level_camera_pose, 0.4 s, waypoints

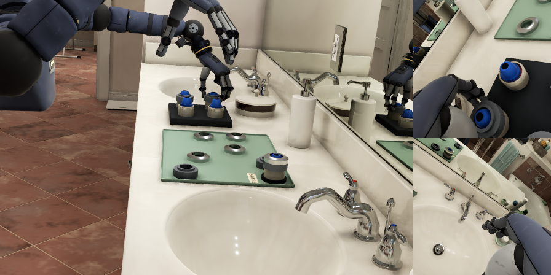R -7 161 1024, 0 100 0, 100 0 -1, 96, tips 15 -12 123, 21 106 124, 4 106 125, -13 107 122, -28 104 102. L 56 430 1869, -1 100 1, -87 -1 49, 50, tips 16 -13 124, 24 -78 125, 6 -79 125, -10 -42 57, -22 -41 52. Base. Camera 497, 2 29 96, 100 -8 0
R498540506500600500600500499096t500500500i500500500m500500500r500500500l500500500 L514607717499600501413499549050t500500500i500500500m500500500r500500500l500500500 B500500500

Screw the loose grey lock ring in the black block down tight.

R498540506500600500600500500096 L514607717500600500465500594036t499485498i499508499m500508498r499499499l500499499
